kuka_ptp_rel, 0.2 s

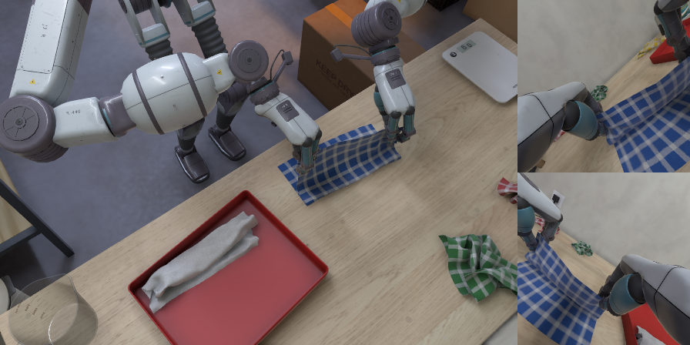R joints 89 46 -74 127 17 -82 75, 703 -87 938, 33 1 -95, 94 3 33, 0, tips 18 52 153, 30 62 155, 4 59 154. L joints 101 53 -87 119 24 -59 65, 757 134 922, 32 0 -95, -91 27 -31, 0, tips 18 -54 153, 31 -63 155, 6 -64 156. Torso joints 430. Base. Camera 1067 -472 1790, -41 29 -87, 58 81 0

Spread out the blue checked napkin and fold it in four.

R: PTP_REL {A1 1.85, A2 -0.77, A3 1.42, A4 -2.48, A5 5.73, A6 0.20, A7 -2.84}
L: PTP_REL {A1 1.55, A2 -1.10, A3 0.35, A4 -2.07, A5 5.26, A6 -0.89, A7 -1.96}
